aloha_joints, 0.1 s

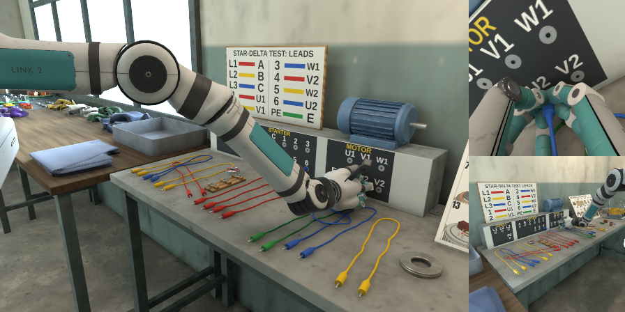R joints 11 85 52 135 44 30, 942 -43 45, 93 32 -19, -18 -5 -98, 7, tips 0 -9 140, 10 -3 145, 7 11 144, -11 6 142, -9 -4 146. Torso joints 701. Camera 290 -667 403, 40 86 -31, 91 -42 -1
[0.191, 1.477, 0.911, 2.352, 0.769, 0.527, 0.04, 0.000, -0.009, 0.140, 0.010, -0.003, 0.145, 0.007, 0.011, 0.144, -0.011, 0.006, 0.142, -0.009, -0.004, 0.146, 0.701]

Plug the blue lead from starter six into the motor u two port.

[0.191, 1.473, 0.922, 2.350, 0.763, 0.518, 0.00, 0.000, -0.005, 0.138, -0.008, 0.002, 0.132, -0.003, -0.004, 0.133, 0.001, -0.004, 0.133, 0.009, 0.004, 0.131, 0.701]
